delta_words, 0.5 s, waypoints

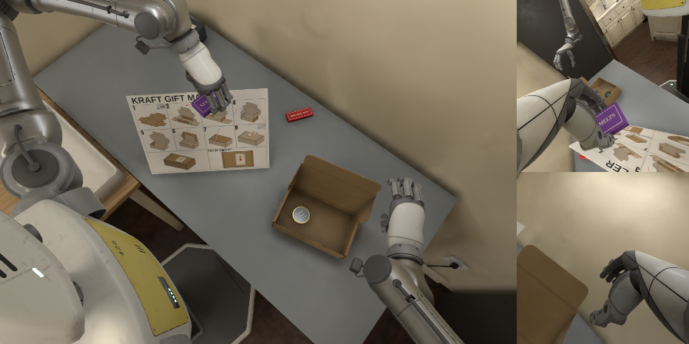R 297 704 192, 16 82 55, 22 -57 79, 69, tips 12 8 134, 25 93 136, 6 94 135, -11 94 131. L -140 682 459, -1 100 1, -68 -1 73, 47, tips 13 -17 134, 25 -80 135, 7 -80 136, -11 -80 131. Base. Camera 1026, -1 93 35, 100 2 0

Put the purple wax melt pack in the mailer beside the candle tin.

R right 0 tipaway 0 close 1t500500500i500500500m500500500r500500500 L right 135 up 13 near 133 ccw 13 tipright 1 close 15t501486499i499507499m500505499r500502499 B500500500
